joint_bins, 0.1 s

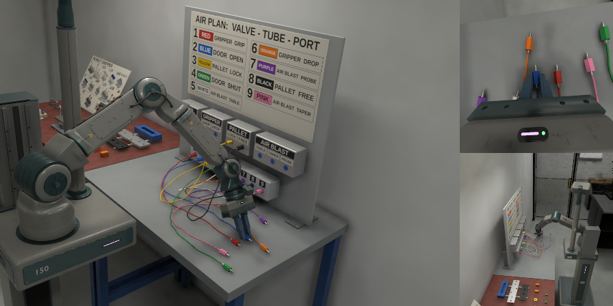R joints -98 59 -35 92 0 30 82, 323 534 868, 50 -2 -87, -4 -100 0, 14. Torso joints 573. Base. Camera 1134 -387 1686, -65 65 -40, 68 73 8

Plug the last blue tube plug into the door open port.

125 122 126 130 127 132 127 0 128 128 128 128
